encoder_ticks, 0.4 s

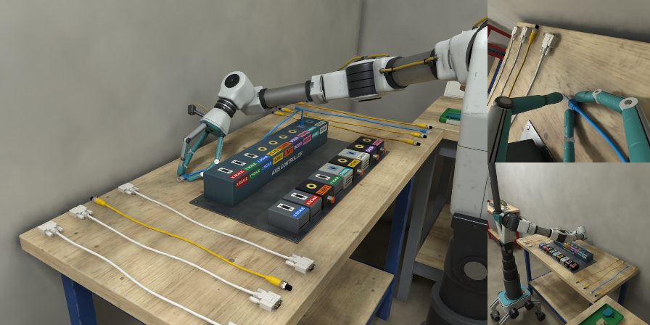R joints 67 30 -78 42 -54 66 -90, 721 -72 17, 8 74 -67, -7 -66 -74, 21, tips 0 -17 199, 15 9 200, -14 9 199. Torso joints 369. Base. Camera -15 709 532, 52 -75 -41, -82 -57 0
2813,2386,1165,2524,1435,2800,1021,21,0,-17,199,15,9,200,-14,9,199,369,0,0,2048

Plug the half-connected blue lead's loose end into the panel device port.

2815,2364,1163,2480,1442,2824,990,25,0,-17,199,16,12,201,-16,13,200,369,0,0,2048
